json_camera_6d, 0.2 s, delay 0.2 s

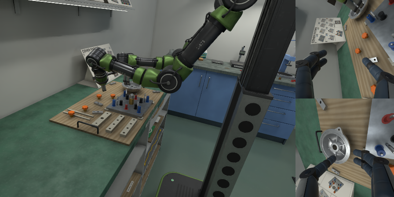R -129 -126 1299, 0 65 76, -25 74 -63, 42, tips 0 -30 145, 12 29 147, -12 29 147. L -267 -105 1060, -26 4 97, 29 96 4, 88, tips 0 53 146, 12 -52 147, -12 -52 147. Base. Camera 560, 12 -90 -41
{"right": {"position": [-0.129, -0.126, 1.299], "rotation": [0.968, 0.195, -0.160, -0.252, 0.735, -0.629], "gripper": 0.042, "thumb": [0.000, -0.030, 0.145], "index": [0.012, 0.029, 0.147], "middle": [-0.012, 0.029, 0.147]}, "left": {"position": [-0.267, -0.105, 1.060], "rotation": [0.923, -0.285, 0.258, 0.285, 0.958, 0.039], "gripper": 0.088, "thumb": [0.000, 0.053, 0.146], "index": [0.012, -0.052, 0.147], "middle": [-0.012, -0.052, 0.147]}, "base": [0.000, 0.000, 0.000]}

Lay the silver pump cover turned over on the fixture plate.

{"right": {"position": [-0.132, -0.104, 1.309], "rotation": [0.968, 0.198, -0.155, -0.251, 0.730, -0.635], "gripper": 0.042, "thumb": [0.000, -0.030, 0.146], "index": [0.012, 0.029, 0.147], "middle": [-0.012, 0.029, 0.147]}, "left": {"position": [-0.267, -0.105, 1.060], "rotation": [0.927, -0.276, 0.256, 0.275, 0.961, 0.038], "gripper": 0.088, "thumb": [0.000, 0.053, 0.145], "index": [0.012, -0.052, 0.147], "middle": [-0.012, -0.052, 0.147]}, "base": [0.000, 0.000, 0.000]}
